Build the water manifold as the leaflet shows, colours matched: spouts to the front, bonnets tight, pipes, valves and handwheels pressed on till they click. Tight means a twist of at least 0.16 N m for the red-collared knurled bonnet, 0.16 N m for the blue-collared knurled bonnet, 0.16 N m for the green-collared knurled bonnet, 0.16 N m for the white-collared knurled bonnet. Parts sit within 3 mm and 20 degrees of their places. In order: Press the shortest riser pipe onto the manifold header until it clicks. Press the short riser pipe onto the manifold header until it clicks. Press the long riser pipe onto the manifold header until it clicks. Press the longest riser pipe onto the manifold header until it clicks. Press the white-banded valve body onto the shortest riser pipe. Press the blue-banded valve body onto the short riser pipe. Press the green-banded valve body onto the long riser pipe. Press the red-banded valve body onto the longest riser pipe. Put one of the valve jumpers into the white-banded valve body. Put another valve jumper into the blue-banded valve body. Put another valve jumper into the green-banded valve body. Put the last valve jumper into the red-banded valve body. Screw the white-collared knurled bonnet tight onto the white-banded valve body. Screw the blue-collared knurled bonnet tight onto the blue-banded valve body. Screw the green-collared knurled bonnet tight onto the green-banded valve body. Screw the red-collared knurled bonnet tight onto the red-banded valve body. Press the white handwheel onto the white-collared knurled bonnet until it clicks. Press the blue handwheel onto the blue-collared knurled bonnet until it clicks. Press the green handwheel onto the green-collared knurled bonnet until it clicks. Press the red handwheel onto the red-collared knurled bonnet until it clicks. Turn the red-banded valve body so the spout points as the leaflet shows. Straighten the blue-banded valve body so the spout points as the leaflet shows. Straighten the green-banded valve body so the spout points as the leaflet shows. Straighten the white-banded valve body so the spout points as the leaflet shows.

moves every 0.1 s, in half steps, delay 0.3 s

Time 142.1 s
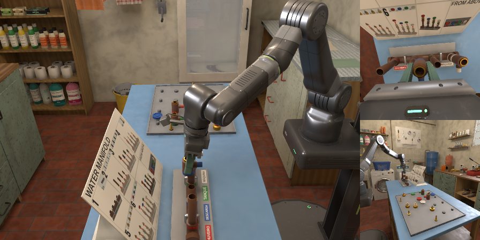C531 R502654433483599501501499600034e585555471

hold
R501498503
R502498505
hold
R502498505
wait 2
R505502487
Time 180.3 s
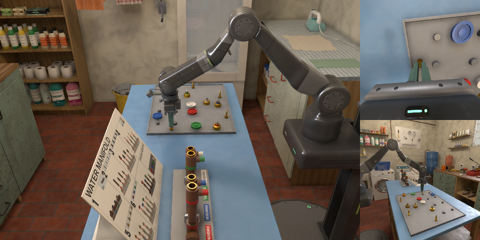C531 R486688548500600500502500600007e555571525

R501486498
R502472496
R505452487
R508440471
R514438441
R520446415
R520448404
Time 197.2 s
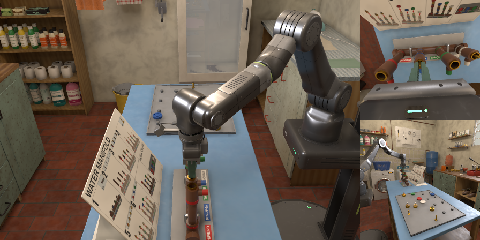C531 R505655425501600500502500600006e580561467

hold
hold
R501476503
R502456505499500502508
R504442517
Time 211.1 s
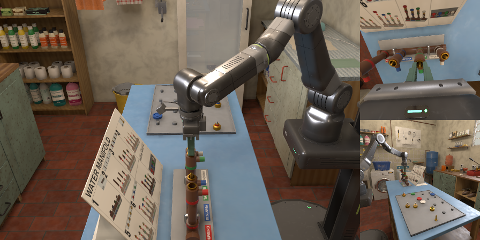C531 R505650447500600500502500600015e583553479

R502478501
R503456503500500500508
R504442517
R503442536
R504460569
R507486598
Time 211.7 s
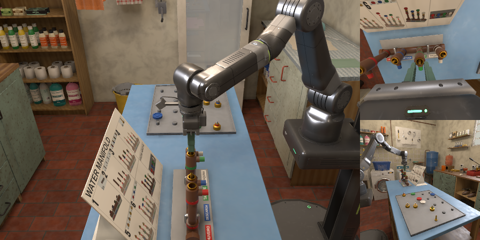C531 R506644447500600500502500600021e585551480

R506506611
R506516611
R508520612
R508520612
R508522612
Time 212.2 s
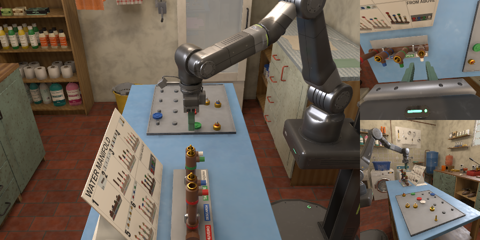C531 R506639469500600500502500600029e589545490

R506522611
R507520609
R509520610
R509522610
R507522609
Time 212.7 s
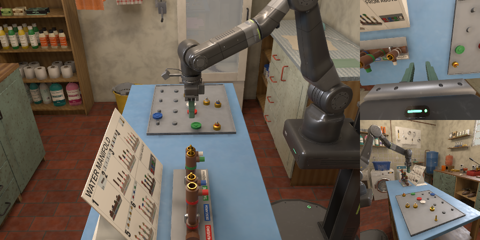C531 R508645499501600500502500600029e589542502

R507522609
R507522609
R506520611
R507520609
R507522609
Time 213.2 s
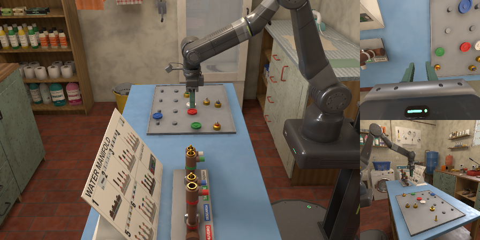C531 R509651529501600499502501600029e587543514

R507522609
R507522609
R507520609
R508522607
R508522607
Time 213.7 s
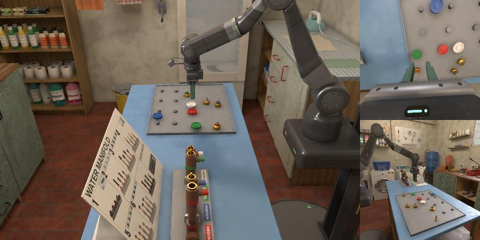C531 R511658558501600499502501600029e582546527

R507522609
R507520609
R508520607
R508520607
R506522606
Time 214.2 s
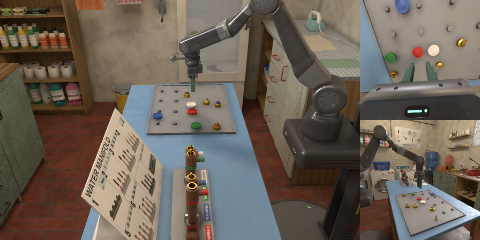C531 R512664588500600499502501600029e576553542

R506522606
R506522606
R508520607
R508520607
R508522607
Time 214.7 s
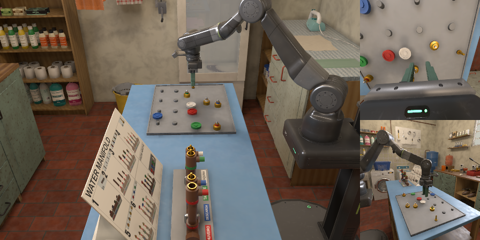C531 R514669615501600499502501600029e572565559

R506524606
R506526600
R505524571
R504518538
R501508513
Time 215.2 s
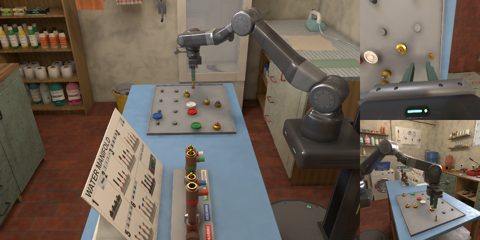C531 R515677647501600499502501600029e569583577

hold
hold
hold
hold
hold
R502496494
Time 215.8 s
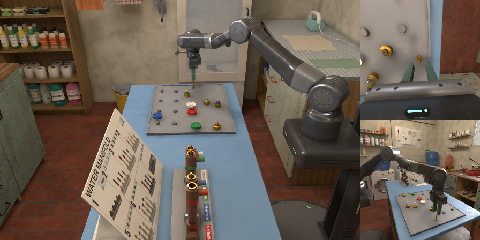C531 R516680655500600500502500600029e568593584

hold
R502496494
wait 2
R501518498
R500536500
R501538498
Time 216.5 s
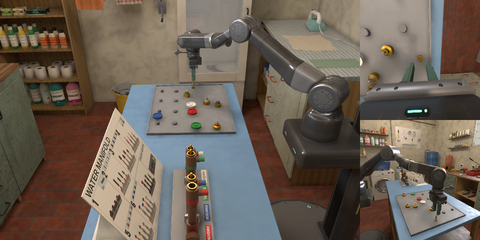C531 R516680655500600500502500600029e568592583

R503526499
R503512497
hold
hold
R501498498500500500470
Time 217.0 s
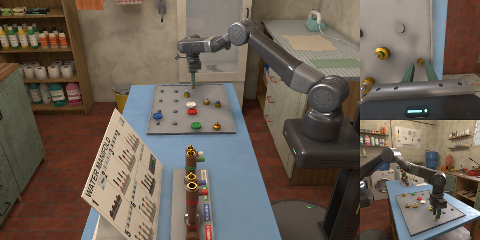C531 R515687655500600500502500600029e567596584

hold
hold
hold
hold
hold
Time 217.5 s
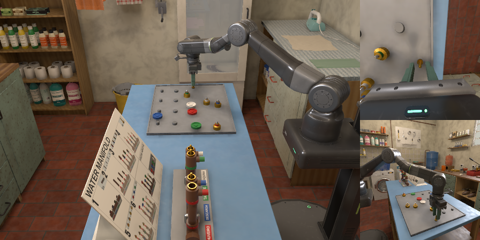C531 R515688655501600500502500600029e566596585

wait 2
R503486499
R502472496
R501454483
R499444465
R499448435
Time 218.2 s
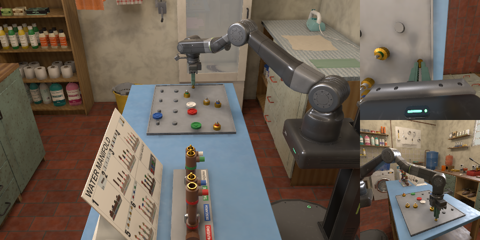C531 R516687655501600500502500600006e567596584

R498462406
R497470393
R496474390
R496474390
R496474390
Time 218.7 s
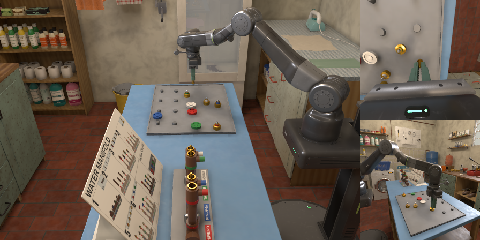C531 R515676642500600500502500600006e569581575

R497474393
R497474393
R496474390
R496476390
R496476390
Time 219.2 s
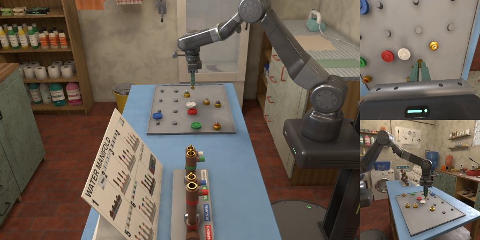C531 R513670615500600500502500600006e572564558

R497476393
R497474393
R495474392
R496474390
R497476391
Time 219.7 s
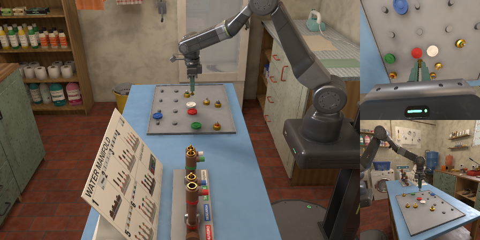C531 R511663583500600500502500600006e576553541

R497476393
R495476392
R495476392
R497474393
R497476393
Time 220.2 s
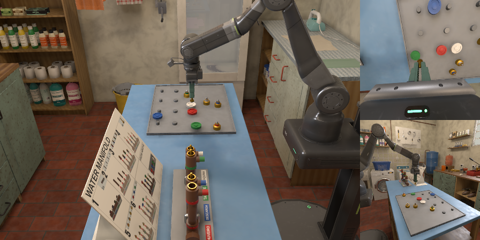C531 R510657554500600500502500600006e581547526

R497476393
R497476393
R497476393
R497476393
R495474392
